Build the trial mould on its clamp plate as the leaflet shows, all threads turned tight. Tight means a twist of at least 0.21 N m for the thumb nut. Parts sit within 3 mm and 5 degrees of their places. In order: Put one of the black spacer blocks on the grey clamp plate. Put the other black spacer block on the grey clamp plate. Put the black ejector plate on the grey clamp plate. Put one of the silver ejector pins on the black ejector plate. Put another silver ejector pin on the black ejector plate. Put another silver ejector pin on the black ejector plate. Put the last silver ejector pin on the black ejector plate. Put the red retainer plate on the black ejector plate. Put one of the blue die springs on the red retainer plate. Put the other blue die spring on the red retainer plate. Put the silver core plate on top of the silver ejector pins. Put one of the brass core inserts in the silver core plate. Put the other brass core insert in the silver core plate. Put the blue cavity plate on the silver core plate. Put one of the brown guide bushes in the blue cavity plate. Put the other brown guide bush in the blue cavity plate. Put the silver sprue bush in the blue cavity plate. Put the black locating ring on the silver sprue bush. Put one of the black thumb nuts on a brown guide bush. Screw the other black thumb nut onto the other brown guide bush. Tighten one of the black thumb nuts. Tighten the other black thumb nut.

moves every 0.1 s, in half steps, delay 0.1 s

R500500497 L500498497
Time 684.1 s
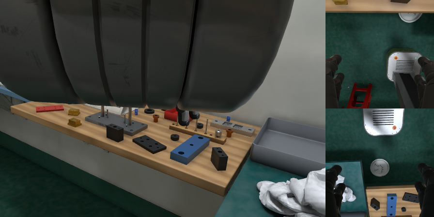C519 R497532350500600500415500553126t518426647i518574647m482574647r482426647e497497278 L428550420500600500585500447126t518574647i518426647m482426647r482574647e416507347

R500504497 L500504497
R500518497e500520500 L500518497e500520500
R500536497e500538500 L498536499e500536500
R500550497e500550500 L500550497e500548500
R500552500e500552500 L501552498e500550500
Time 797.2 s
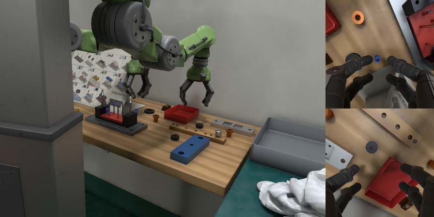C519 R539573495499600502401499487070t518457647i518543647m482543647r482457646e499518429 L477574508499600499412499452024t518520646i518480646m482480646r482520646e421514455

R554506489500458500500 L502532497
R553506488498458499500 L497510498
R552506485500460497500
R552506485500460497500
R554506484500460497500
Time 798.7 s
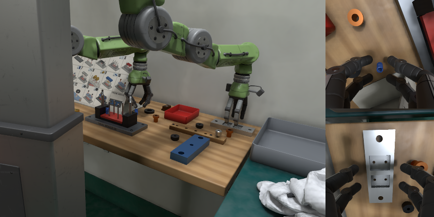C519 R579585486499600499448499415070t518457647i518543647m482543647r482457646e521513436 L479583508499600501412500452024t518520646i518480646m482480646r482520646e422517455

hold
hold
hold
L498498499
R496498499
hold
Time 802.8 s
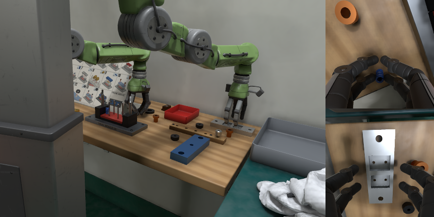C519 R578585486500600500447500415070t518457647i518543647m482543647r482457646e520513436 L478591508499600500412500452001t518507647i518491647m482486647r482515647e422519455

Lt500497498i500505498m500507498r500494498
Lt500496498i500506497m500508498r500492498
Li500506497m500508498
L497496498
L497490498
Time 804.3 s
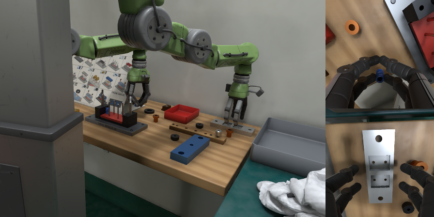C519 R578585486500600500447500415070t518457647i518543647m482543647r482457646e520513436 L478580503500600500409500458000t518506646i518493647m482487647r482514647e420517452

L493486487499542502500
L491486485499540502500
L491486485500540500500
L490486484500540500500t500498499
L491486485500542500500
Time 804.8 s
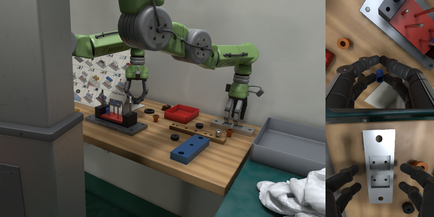C519 R578585486500600500447500415070t518457647i518543647m482543647r482457646e520513436 L476576500500600500400500493000t518506646i518493647m482487647r482514647e418518450

L491486485500542500500
L491488485500540500500
L490488484500540500500
L491486485500540500500
L490488484499540502500
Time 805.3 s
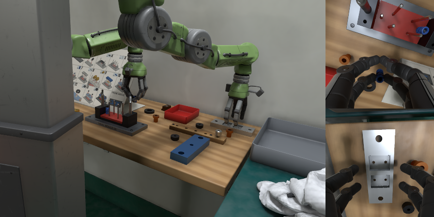C519 R578585486500600500447500415070t518457647i518543647m482543647r482457646e520513436 L475573497500600501404500529000t518506646i518493646m482487647r482514647e415519447

L491486485500540500500
L491488485500540500500
L491486485500542500500e495508493
Re502502501 L490488484499542502500e497510495
L490488484500540500500
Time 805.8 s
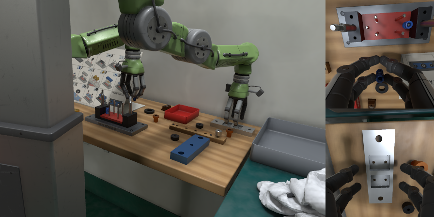C519 R578585486500600500447500415070t518457647i518543647m482543647r482457646e520513436 L473570493500600501421500561000t518506646i518493646m482487647r482514647e413520445

L491486485500540500500
L490488484500540500500
L491488485500540500500
L492488484500540500500
L492488484500542500500
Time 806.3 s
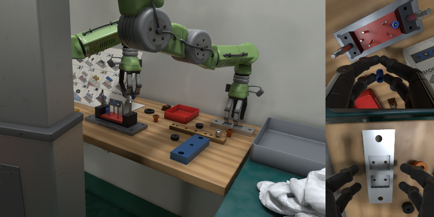C519 R578585486500600500447500415070t518457647i518543647m482543647r482457646e520513436 L471567490501600501448500586000t518506646i518493646m482487647r482514647e411522442

L490488484500542500500i500503498
L490488484499540502500
L490488484499540502500
L491486485500540500500
L491488485500540500500
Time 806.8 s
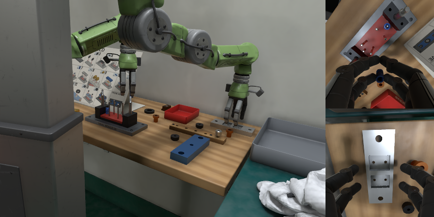C519 R578585486500600500447500415070t518457647i518543647m482543647r482457646e520513436 L469564486500600500483500598000t518506646i518493646m482487647r482514647e410522441

L490490484500540500500e493494492
L491488485500538500500e493488492
Re502494501 L491488485500538500500e492488491
L491490483500540500500
L489492481500540500500
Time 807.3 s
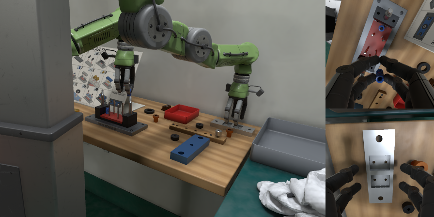C519 R578585486500600500447500415070t518457647i518543647m482543647r482457646e520512436 L467561483500600500518500598000t518506646i518493646m482487647r482514647e407520438

L491492483500540500500
L490498484500536500500
L489506481500528500500
L490528484500518500500
L493554489
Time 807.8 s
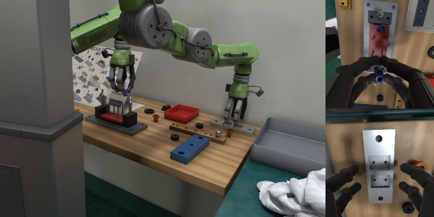C519 R578585486500600500447500415070t518457647i518543647m482543647r482457646e520512436 L465561478500600500548500588000t518506646i518493646m482487647r482514647e405522436

L495570496
L498566499
L497548500500500500500
hold
L497504498
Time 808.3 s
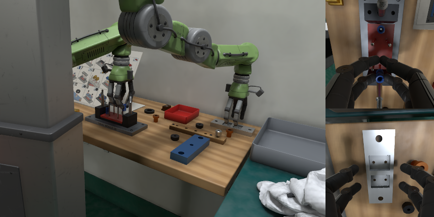C519 R578585486500600500447500415070t518457647i518543647m482543647r482457646e520512436 L464575477500600500552500586000t518506646i518493646m482487647r482514647e403529434

Li500504499
hold
hold
L501502498
L502506497i500504498
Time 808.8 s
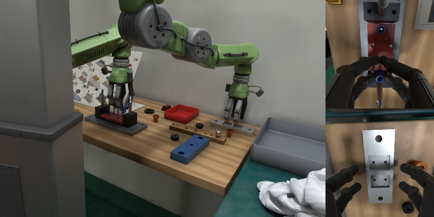C519 R578585486500600500447500415070t518457647i518543647m482543647r482457646e520512436 L464576477500600500552500586000t518506646i518493646m482487647r482514647e402530434

L500510497
L498510499
L498510499
L498510499
L498512499
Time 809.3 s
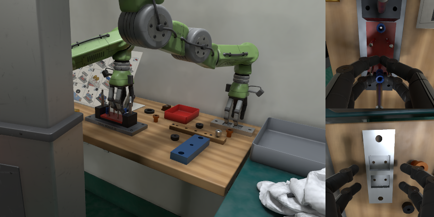C519 R578585486500600500447500415070t518457647i518543647m482543647r482457646e520512436 L465579477500600500552500586000t518506646i518493646m482487647r482514647e402530434

L498514499
L497516498
L497514498
L498508499
hold
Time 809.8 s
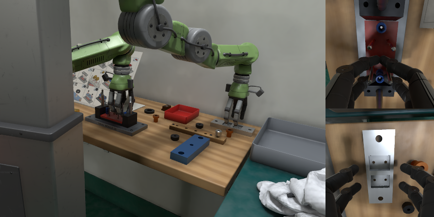C519 R578585486500600500447500415070t518457647i518543647m482543647r482457646e520512436 L465583477500600500552500586000t518506646i518493646m482487647r482514647e402532434

hold
hold
R497516498 Lt500499499i500502499m500506498r500494498
R497534498 Lt500506500i500496500m500501499r500498499
R497542498 Lt500512500i500489500m500496499r500503499
R499534502 Lt500513501i500487501m500494500r500504500
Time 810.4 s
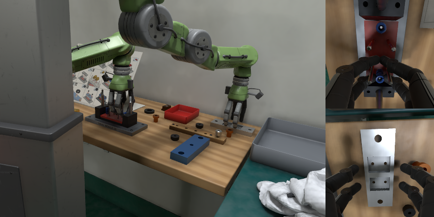C519 R578589486500600499447499415070t518457647i518543647m482543647r482457646e520514436 L465583477500600500552500586000t518507646i518493646m482487647r482514647e402532434

R498522499 Lt500509500i500490501m500494500r500505500
L497496498m500496500r500503500
L497484498t500501500m500499500
L498468499
L500450500t500499500i500501500
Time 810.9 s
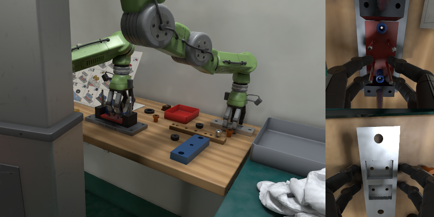C519 R578594486500600500447500415070t518457647i518543647m482543647r482457646e521515437 L465582477500600500552500586023t518520646i518481647m482481647r482519646e402532433

L498440499t500499500
L498444499t500499500
L498456499
L498474499
Rr500500501
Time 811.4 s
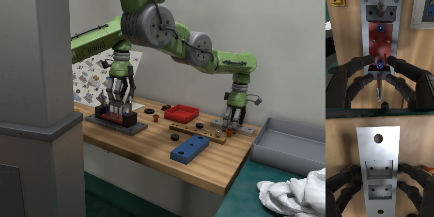C519 R578594486500600500447500415070t518457647i518543647m482543647r482457646e521515437 L465569477500600500552500586022t518519646i518481647m482482647r482519646e403527434

hold
hold
Rt500503500i500497500m500497500r500503500
Rt500508500i500492500m500492500r500508500
Rt500512500i500488500m500488500r500512500
Rt500512500i500488500m500488500r500512500
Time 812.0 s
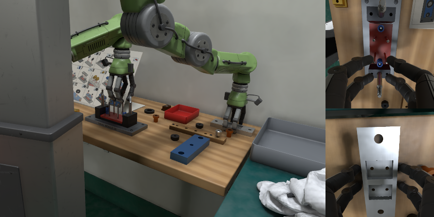C519 R578593486500600500448500415061t518462647i518539647m482540647r482459647e521515437 L465568477500600500552500586021t518519646i518481647m482482647r482519646e404526435

Rt500505500i500490500m500489500r500512500
Rt500513497i500481496m500481496r500516497
Rt500527490i500462486m500462486r500535487
Rt500538483i500449474m500449474r500549476
Rt500538484i500450475m500450475 L497496500
Rt500537485r500547478 L490478503
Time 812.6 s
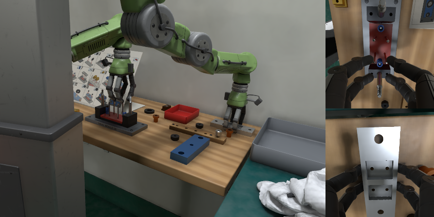C519 R578594486500600500447500415051t519467646i518534646m482534647r482467646e521515437 L465568477500600500552500586021t518519646i518481647m482482647r482519646e404526435

L479460507
R496494499t500536485 L467456513501496498500
R496488499 L460468515500490500500
R496470499 L462480513500490500500
R490450503 L465486513500490500500
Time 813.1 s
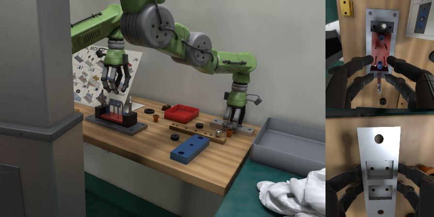C519 R578593486500600499447499415051t519467646i518534646m482534647r482467646e521515437 L459560480501600500548500588021t518519646i518481647m482482647r482519646e401522434

R465440508 L462488513500490500500
R434438517 L458486515500488500500
R407448521 L462488513499490502500
R395456524 L469492511500494500500
R389464525 L475496509500496500500
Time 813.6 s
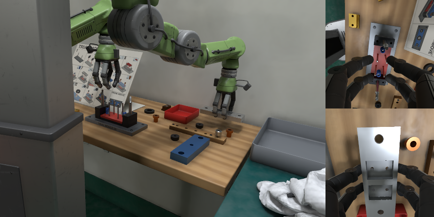C519 R564580490500600500447500415051t519467646i518534646m482534647r482467646e512514434 L450557484501600500540500592021t518519646i518481647m482482647r482519646e397520433

R389466522 L477500507500494500500
R387466518 L478500506502494501500
R387466511 L477498507502494501500
R384464508 L473498509500494500500
R385466504500498503500e459490475 L469500511500492500500
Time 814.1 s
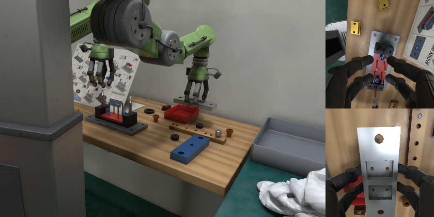C519 R536572495501600500447500415051t519467646i518534646m482534647r482467646e498515429 L444557486500600500536500593021t518519646i518481647m482482647r482519646e395520432

R385466501 L465500513500492500500
R385466494 L466500514500492500500
R386466490 L469504511500492500500
R387466485e473504473 L473508509502492501500
R388466481 L465522513502488501500
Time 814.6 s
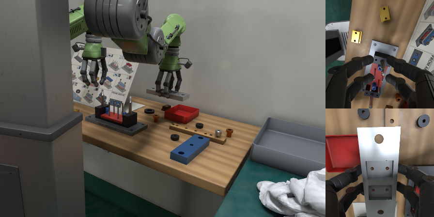C519 R507564494500600500448500414051t519467646i518534646m482534647r482467646e488514421 L436557490501600500529500596021t518519646i518481647m482482647r482519646e393520431

R389466476 L448536521500484500500
R390464472 L431550530500480500500
R389468466 L420560534502476501500
R390468462 L418566533502476501500
R393472462 L424570529502478501500
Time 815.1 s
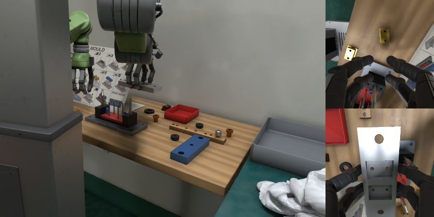C519 R479556487500600500448500414051t519467646i518534646m482534647r482467646e483513413 L421569497500600500513500599021t518519646i518481647m482482647r482519646e390527430

R406484464 L446566521
R422502470 L469554514502496501500
R453522479 L488532506
R480534490
R495526496
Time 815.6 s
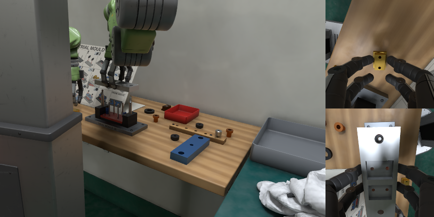C519 R460556480500600500448500414051t519467646i518534646m482534647r482467646e481514410 L410583501500600499505501600021t518519646i518481647m482482647r482519646e388533429

Le497460490
L500498497
hold
hold
hold
R501498498 L501498498
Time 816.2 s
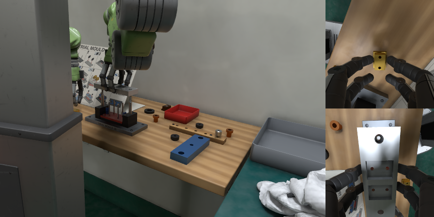C519 R460559480500600500448500414051t519467646i518534646m482534647r482467646e481517409 L411583501500600500505500600021t518519646i518481647m482482647r482519646e388533429

R502498497
hold
L501500498
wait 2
R500502497500498500500 Lt500506500i500494500m500494500r500506500
R500506497498498499500 Lt500507500i500493500m500492500r500507500
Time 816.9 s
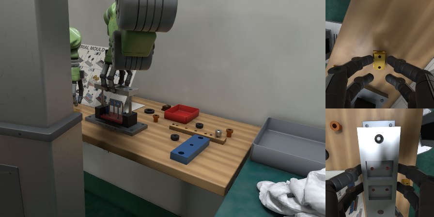C519 R460559480500600500448500414051t519467646i518534646m482534647r482467646e481517409 L411583501500600500505500600021t518519646i518481647m482482647r482519646e388533429

R501508498 Li500493500m500493500
R501510498
R500512497
R498514499
R498520499
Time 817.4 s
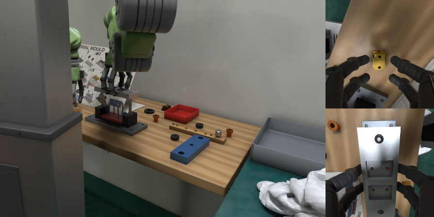C519 R460562480500600499449499414051t519467646i518534646m482534647r482467646e481518409 L411583501500600500505500600036t518526646i518474647m482474647r482525646e388533429

R500528497
R501528498
R501522498
R500518497
R500516497
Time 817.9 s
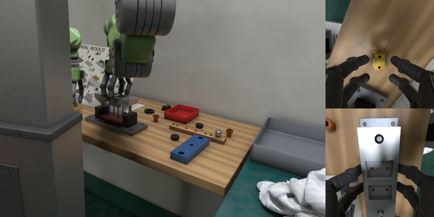C519 R460569480500600499449499414051t519467646i518534646m482534647r482467646e481522409 L411583501500600500505500600036t518526646i518474647m482474647r482526646e388533429

R500518497
R501522498
R501524498
R500522497
R500518497
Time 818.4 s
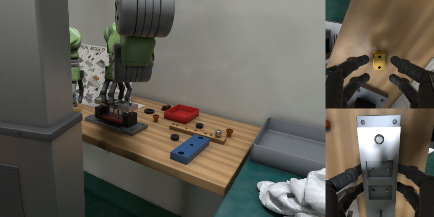C519 R460575480500600499449499414051t519467646i518534646m482534647r482467646e481525408 L411583501500600500505500600036t518526646i518474647m482474647r482526646e388533429

R500512497
hold
hold
R500500497t500528491i500460484m500460485r500537487 L501516498
Rt500510498i500485497m500485497r500514497 L501534498
